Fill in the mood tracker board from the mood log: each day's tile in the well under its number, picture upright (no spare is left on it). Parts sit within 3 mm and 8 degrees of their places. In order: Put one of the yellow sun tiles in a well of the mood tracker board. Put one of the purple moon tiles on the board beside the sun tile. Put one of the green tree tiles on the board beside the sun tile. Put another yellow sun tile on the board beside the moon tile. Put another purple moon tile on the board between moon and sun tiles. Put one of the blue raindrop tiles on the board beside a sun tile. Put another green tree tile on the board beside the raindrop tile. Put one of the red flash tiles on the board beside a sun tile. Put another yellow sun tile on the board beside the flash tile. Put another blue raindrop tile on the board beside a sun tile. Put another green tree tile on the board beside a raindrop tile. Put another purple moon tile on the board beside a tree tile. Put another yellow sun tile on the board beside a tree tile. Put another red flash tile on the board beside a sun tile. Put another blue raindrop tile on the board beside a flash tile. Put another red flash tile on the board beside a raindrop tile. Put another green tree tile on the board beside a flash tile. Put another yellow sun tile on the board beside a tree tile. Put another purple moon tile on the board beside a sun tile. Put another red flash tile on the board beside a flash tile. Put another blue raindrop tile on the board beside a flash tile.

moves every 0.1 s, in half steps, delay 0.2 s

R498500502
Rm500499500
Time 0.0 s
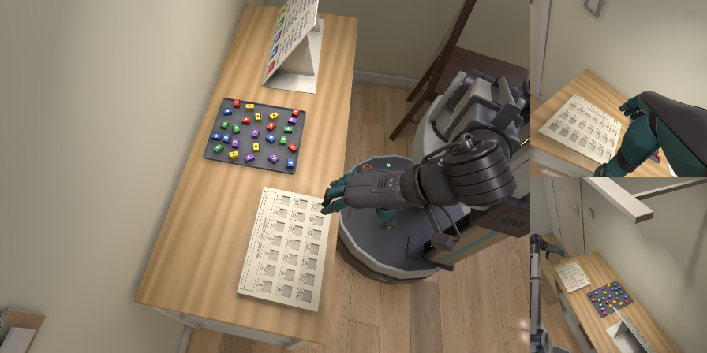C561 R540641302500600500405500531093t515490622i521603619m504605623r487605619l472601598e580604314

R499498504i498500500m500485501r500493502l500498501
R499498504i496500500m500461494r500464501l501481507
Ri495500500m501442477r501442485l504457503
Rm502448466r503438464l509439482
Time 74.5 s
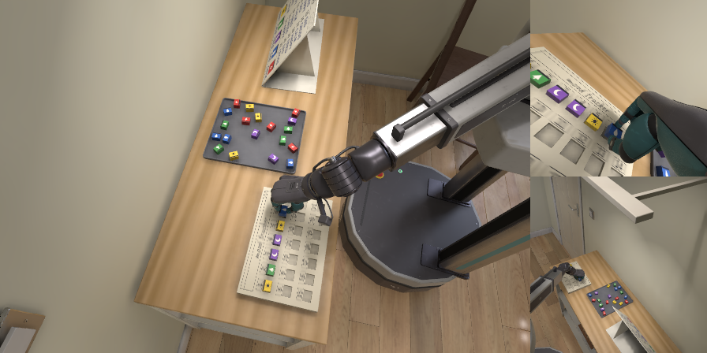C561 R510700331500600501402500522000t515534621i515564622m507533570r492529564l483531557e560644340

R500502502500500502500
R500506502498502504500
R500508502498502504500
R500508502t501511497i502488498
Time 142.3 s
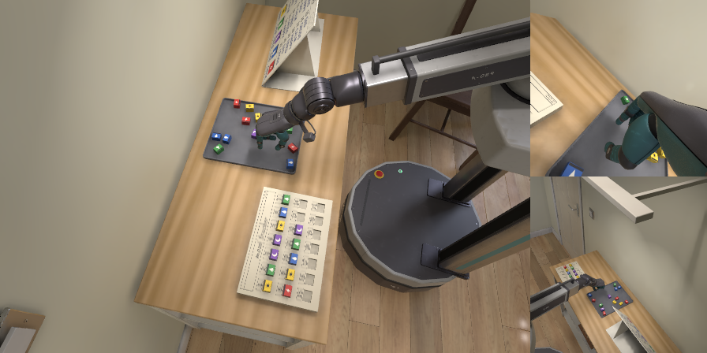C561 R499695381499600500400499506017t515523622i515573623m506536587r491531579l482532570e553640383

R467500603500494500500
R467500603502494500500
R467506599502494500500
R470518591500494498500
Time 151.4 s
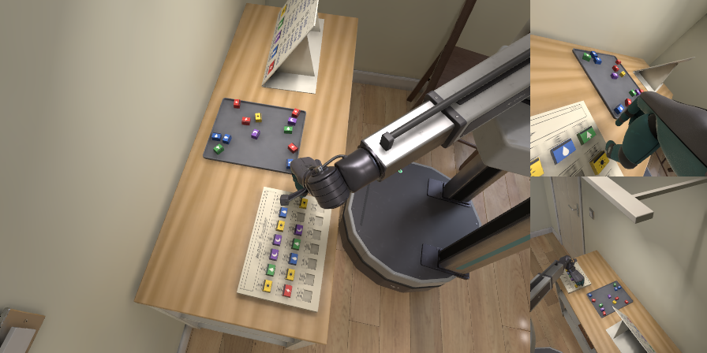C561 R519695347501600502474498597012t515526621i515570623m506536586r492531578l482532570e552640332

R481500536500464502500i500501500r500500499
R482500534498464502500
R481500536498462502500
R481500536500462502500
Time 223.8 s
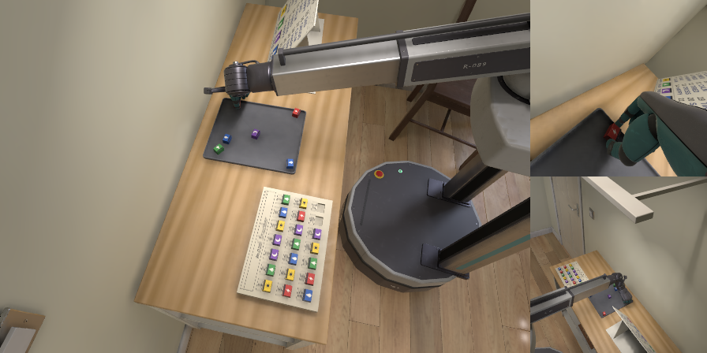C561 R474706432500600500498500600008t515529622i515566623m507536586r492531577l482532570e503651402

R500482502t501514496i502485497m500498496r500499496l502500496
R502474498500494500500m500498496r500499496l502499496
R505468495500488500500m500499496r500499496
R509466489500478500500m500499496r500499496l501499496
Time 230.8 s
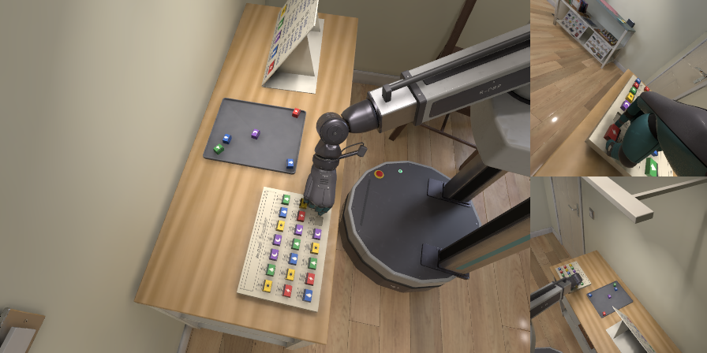C561 R536703335499600501486501401008t515526622i515567623m507532570r492529565l483531557e560646368

Rt499494500m500503512r500502509l500501509
Ri500504500r500502507l500500505
Rm500501505r500501504l500500506
Rm499501503r500501503l500500505
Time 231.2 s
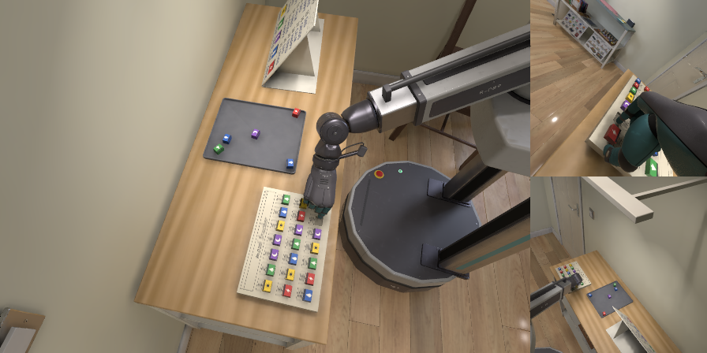C561 R536703335499600501486501401022t515518622i515576623m507533578r492529572l482531563e560646368

Rm499501503r499501504l500501506
Rr499501503l500501502
R498492502m500501503l500501502
R498482502m500501503
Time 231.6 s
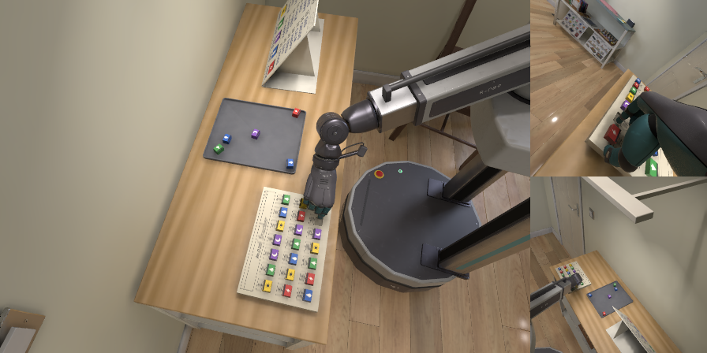C561 R536703335499600501486501401023t515518622i515577623m506535584r491531577l482531569e560646368

R498476504500504500500
R497474508500512500500t500501500i500505500
R492476513498522500500t500504500i500501500
R489480521498532500500i500497500
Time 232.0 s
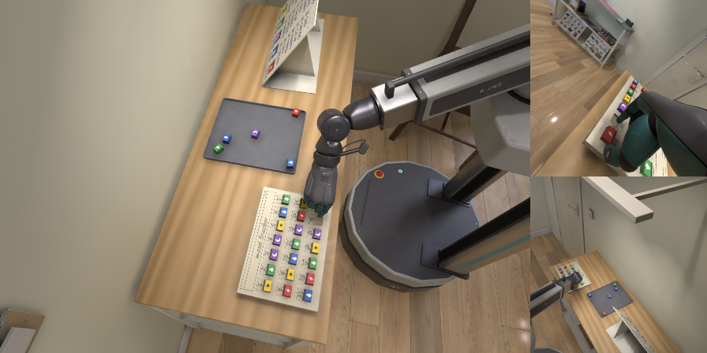C561 R536700335499600501484501401024t515518622i515577623m506536587r491531578l482532570e560644368

R484484530500538500500t500504500i500493500
R481488536500538500500t500504500
R479494542500538500500i500494499
R478498546500538500500t500501500i500493500
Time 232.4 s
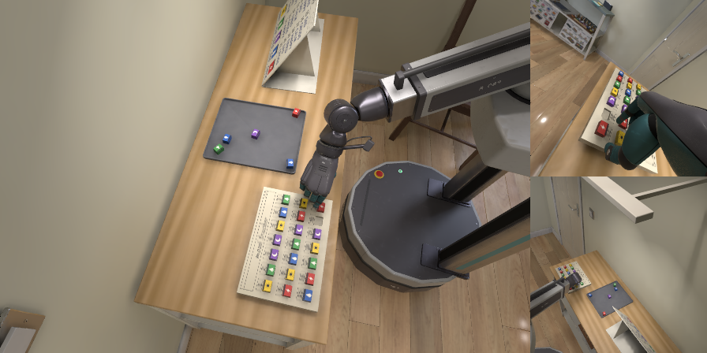C561 R533695341500600500457500410018t515523622i515574623m506536587r491531578l482532570e565639373

R476500545500538500500t500505499i500489499m500499497r500500497l501500499
R476500545502538502500t500501500i499500500m500501500r501500500l500501501
R476500545502538502500i500503500m500500501
R476500545500538500500r500500501
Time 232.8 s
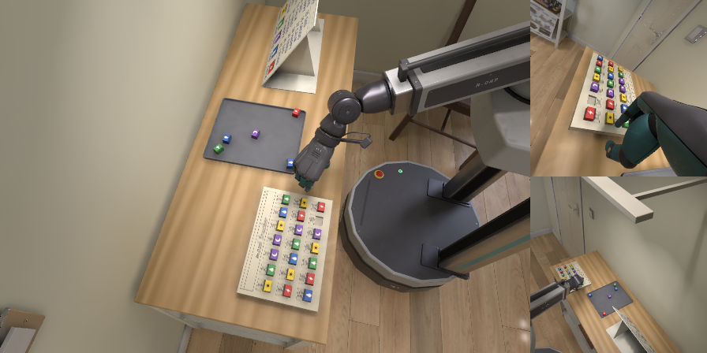C561 R529695349500600500436500424010t515526621i515565623m506536586r491531577l482532569e567639377

R476500545500538500500
R476500545502538500500
R478500546502538500500m500500499
R478500546502538500500
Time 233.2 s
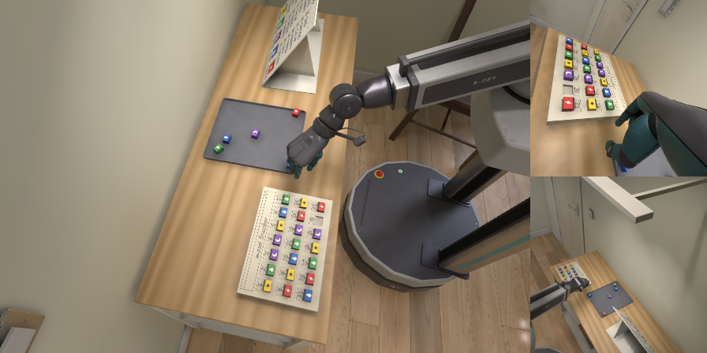C561 R524695358500600500416500445013t515525622i515569623m506536588r491531578l482533570e569639380

R479510542502538500500
R479522538502538502500
R484524532500538502500
R487520525500536500500
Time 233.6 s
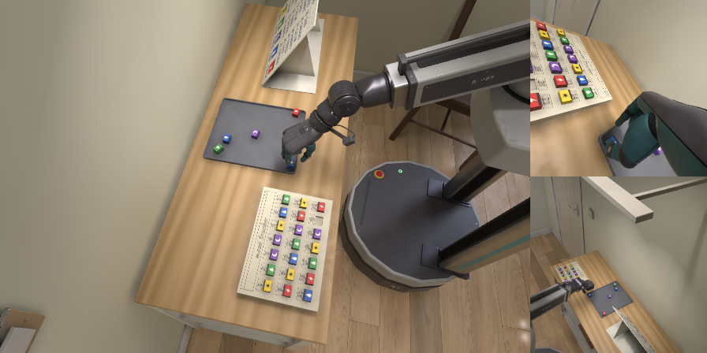C561 R519696367500600500404500471013t515525622i515570623m506536587r491531578l481533570e568639382

R492516517502528500500
R494514511502520500500
R497510508502512500500
R497506506
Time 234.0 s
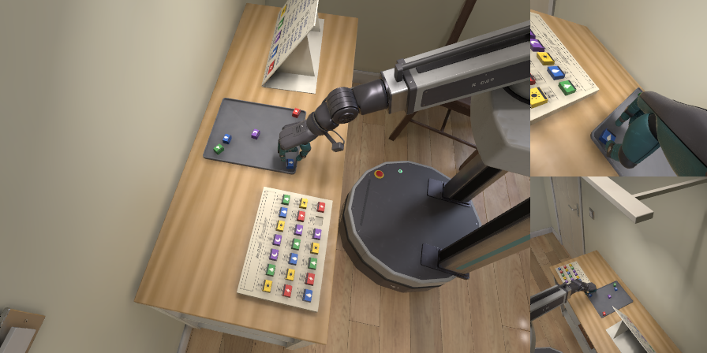C561 R516701372500600500400500495013t515525622i515570623m506536587r491531578l481533570e568643381

R499504504500502500500
hold
hold
hold
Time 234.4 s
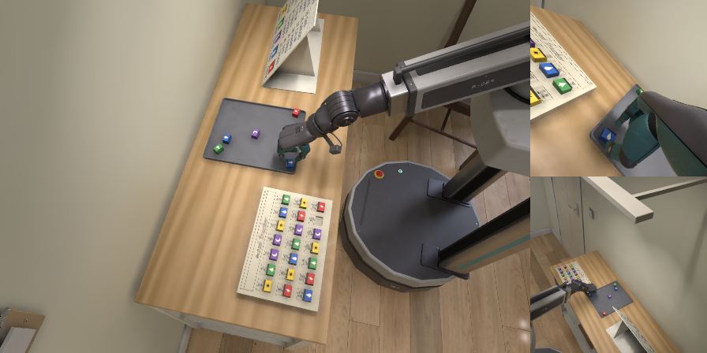C561 R516702373500600500400500499013t515525622i515570623m506536587r491531578l481533570e568645380

R500504502
R500510502
R498514502
R498516502t500502500
R500514502t500505500i500497500
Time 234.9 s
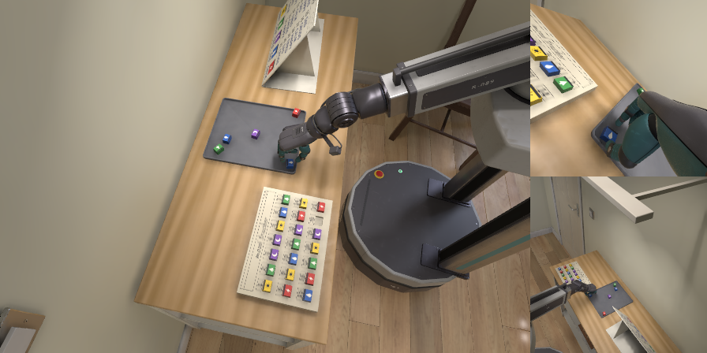C561 R516703372499600500400499499013t515525622i515570623m506536587r491531578l481533570e568646380

R500510502
R500506502t500504500i500497500
Rt500504500i500496499
Ri500496499
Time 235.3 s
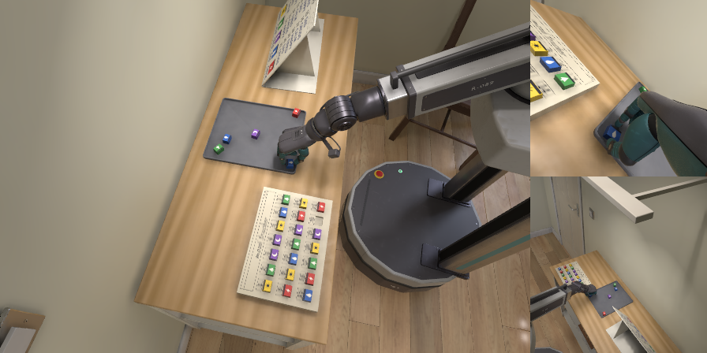C561 R516706372500600500400500499008t515529622i515567623m506536587r491531578l481533570e568648380

Rt500504500
Rt499500500i500504501
Rt500506498i501500500m500500499r500500498l501500499
R498500504t501511496i501493499m500498496r500499496l501499497
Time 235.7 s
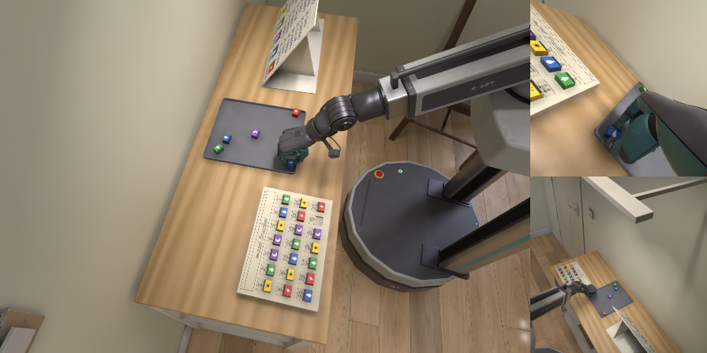C561 R516706372500600500400500499005t515531622i516564622m506536587r491531578l481533570e568648380

R498492504t502516495i502486497m500498496l502499496
R500482502t501513496m500498496r500499496l502499496
R502472496500502500500m500498496r500499496l502500496
R503468490500504498500i501487497m501498496r500499496l501499496
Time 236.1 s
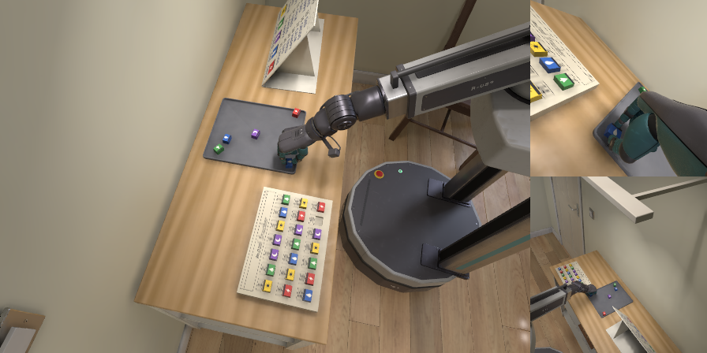C561 R516704372499600500400499499000t515535621i516565623m506535583r491530575l483532566e568647380

R507466479500506500500m501499496r500499496l501499496
R515470464500508500500m500499496r500499496l501499496
R521476446500508500500m500499496r500499496l501500496
R525482433500508500500m500499496r500499496
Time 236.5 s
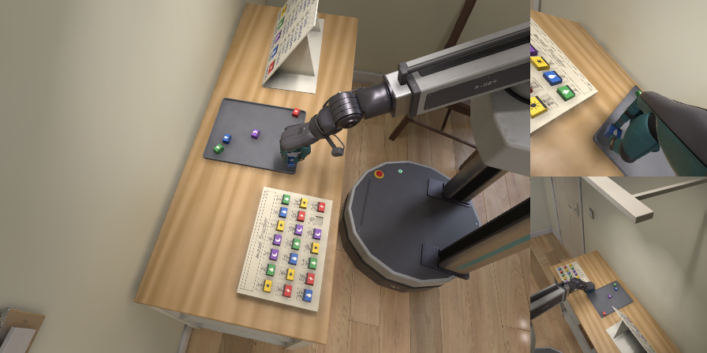C561 R518698369500600500400500503000t515535621i515565622m507533579r492529571l483531562e569642377

R528488423500508500500m500499496r500499496l500500498
R531490417500508498500m500499496r500500496l500500498
R533494416500508498500
R531500417498508500500m500500497r500500497
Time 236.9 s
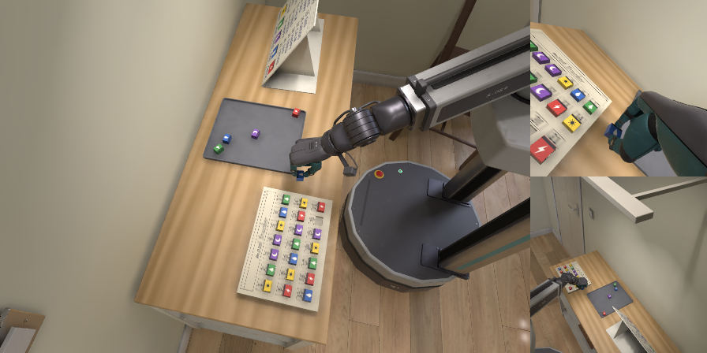C561 R525694351500600501400500510000t515535621i515565622m507532573r492528567l483530558e575638360

R528506423498508500500
R525512431500508498500
R521518444500508498500
R516520458498508500500
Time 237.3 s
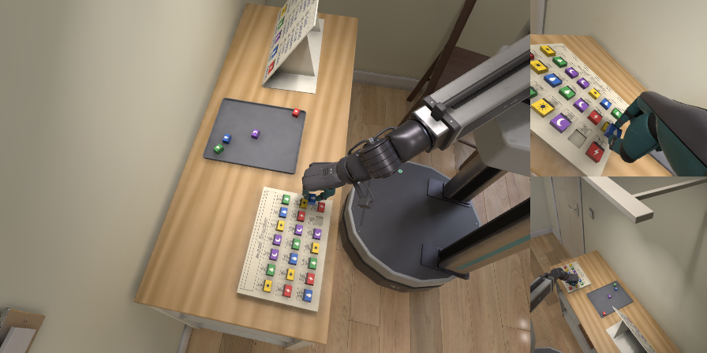C561 R530695335500600501401499516000t515535621i515565622m507532571r492528565l483531556e579638348

R510518471
R506516483500504500500
R503510492500502498500
R500506500
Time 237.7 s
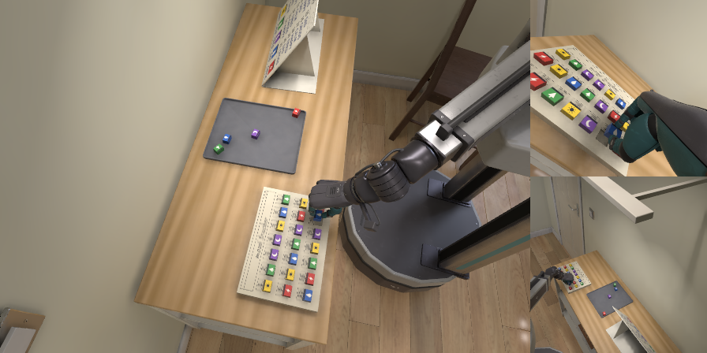C561 R534699326500600501402499521000t515535621i515565622m507532571r492528565l483531556e582643337

R500502502498500500500
hold
hold
hold
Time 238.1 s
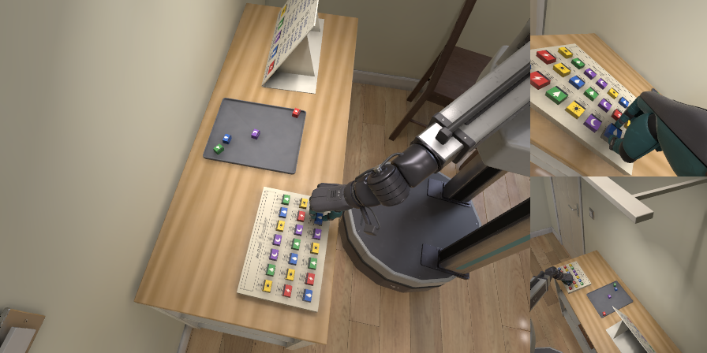C561 R534700325500600501402500521000t515535621i515565622m507532571r492528565l483531556e582643337

R500500502500502502500
R504502501498502504500
R504502501498502504500
R502504502
R500506502
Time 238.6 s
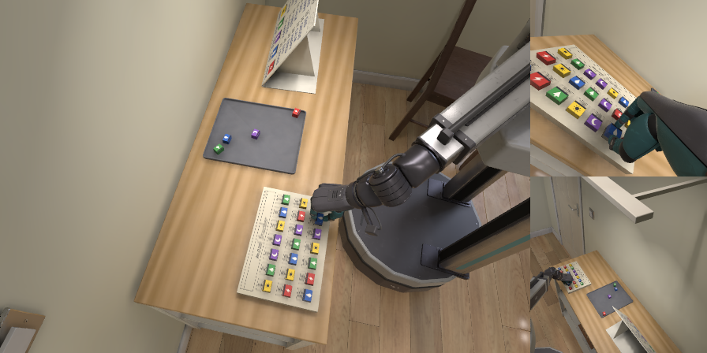C561 R535700325498600500403498523000t515535621i515565622m507532571r492528565l483531556e583644337

R500508502t501509497i502490498
R500510502t500503499i500497499r500500499
R498510502t500499500i500501500r500500499
R498506502r499500500
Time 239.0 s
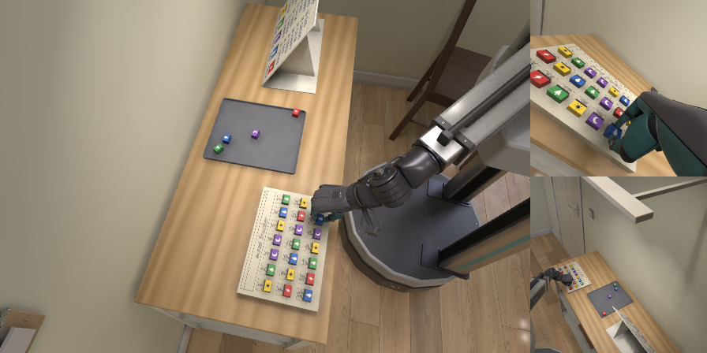C561 R535702325498600500403498523000t515535621i516565623m507532571r492528565l483531556e584645337

Rt500499500i500501500r499500500
Rt500499500r500500499
Rt500497500i500503500r501500500
Rt500491500i500507500m500500503r500500503l500500503
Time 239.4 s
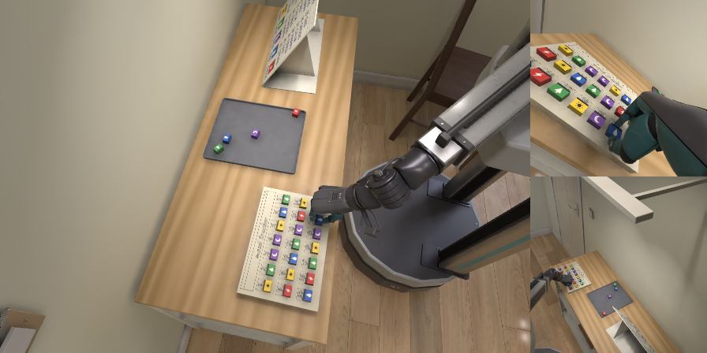C561 R535703325498600500403498523002t515533621i515567623m507532571r492528566l483531556e583646337

Rt501490500i500508500m500501507r500501506l499500508
Rl499500507
Rt500496500i499502500m499503511r499503506l499501509
R500496502i500499500r499502505
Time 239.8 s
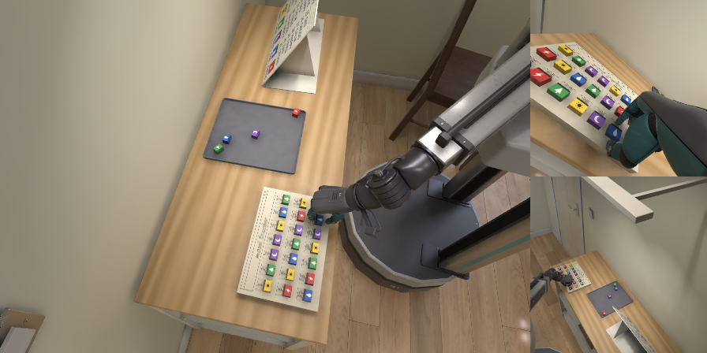C561 R535703325498600500403498523014t515525622i515574623m507532575r492528570l483530561e583646337

R500488502r499502505l500502505
R500474502t500495500i500503500m500501503r500501503l500501502
R500462502t500491500i500507500m500501503l500501502
R502446496t500491500i500508500m500501502r500500501l500501502
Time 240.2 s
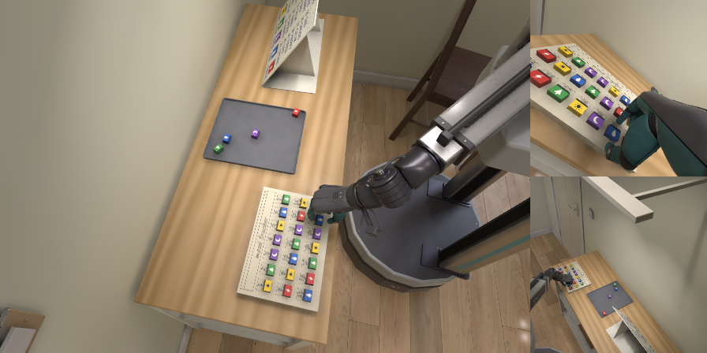C561 R535701325498600500403498523018t515522622i515574623m506535584r491531576l482532568e584645337

R505426491500500498500m500501502
R512416481m500501501
R522418469500500498500
R527432463
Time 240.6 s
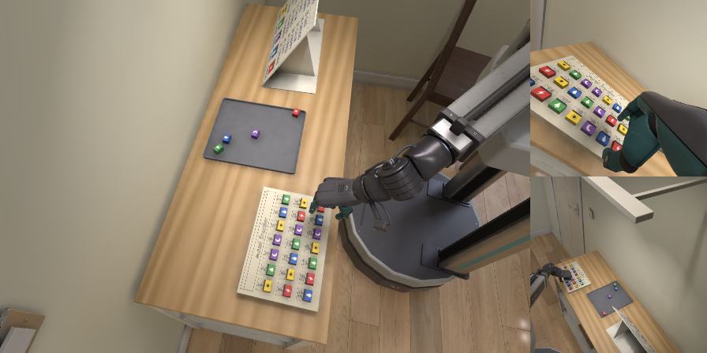C561 R536688323498600500403498523031t515513622i515582623m506536587r491531578l482533570e585635336

R525452463500500498500
R520470468
R515484480
R507492489
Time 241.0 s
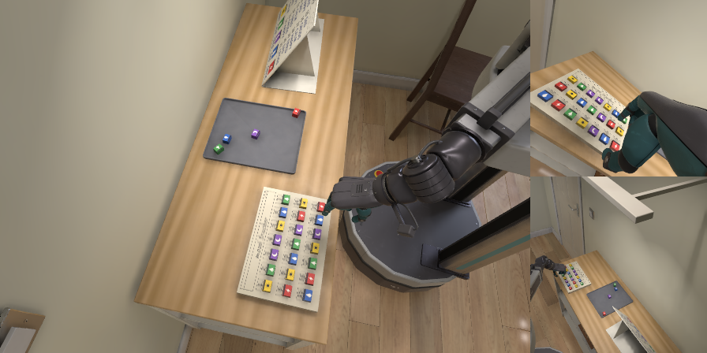C561 R542675315499600500403499523032t515513622i515583623m506536587r491531578l482533570e589623330

R502498498
R500500502
hold
hold
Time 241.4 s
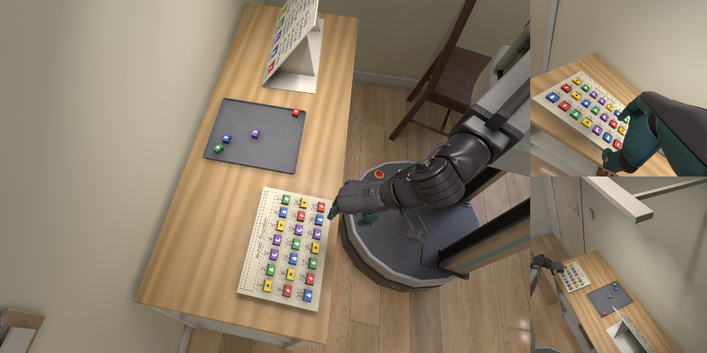C561 R544673313499600500403499523032t515513622i515583623m506536587r491531578l482533570e591622328

hold
hold
hold
hold
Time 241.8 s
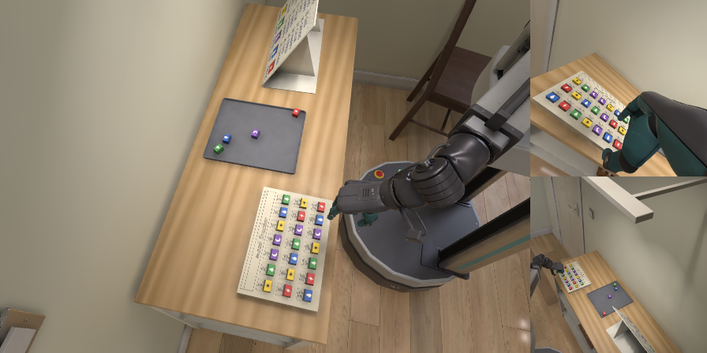C561 R544673313500600500403500523032t515513622i515583623m506536587r491531578l482533570e590622328

hold
hold
hold
hold
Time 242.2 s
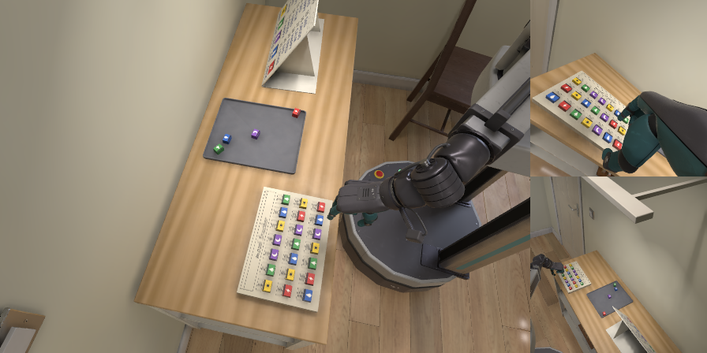C561 R544673313500600500403500523032t515513622i515583623m506536587r491531578l482533570e590622328

done
